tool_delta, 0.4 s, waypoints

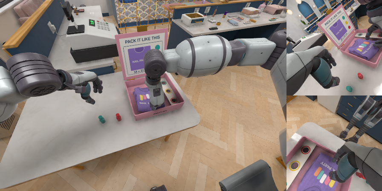R 56 500 378, -13 84 53, 19 54 -82, 36, tips 22 30 153, 30 86 155, 6 87 154. L -226 405 319, 0 100 1, -15 1 -99, 44, tips 21 -26 153, 30 -90 155, 5 -90 155. Base. Head -20 52. Camera 620, 0 79 62, 100 0 0

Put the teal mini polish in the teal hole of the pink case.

R505491490489506513495t500502499i500497500m500499500 L500500500500500500501t500500500i500500500m500500500 B500500500 E501500
